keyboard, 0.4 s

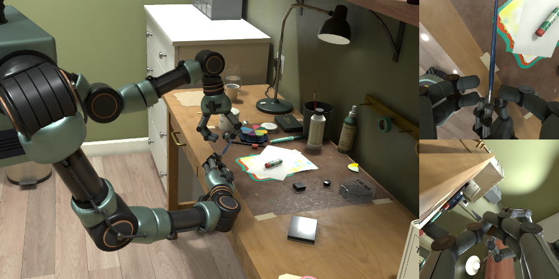R 47 674 1258, -6 -8 100, -77 -63 -9, 0, tips 0 -5 145, 12 0 144, -12 6 146. L 59 636 1322, 19 98 -9, 93 -21 -31, 22, tips 0 20 129, 12 -19 131, -12 -19 130. Camera 741, 2 43 90, 100 -4 0

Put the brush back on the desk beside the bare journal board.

L> d9 f30 s4 x1
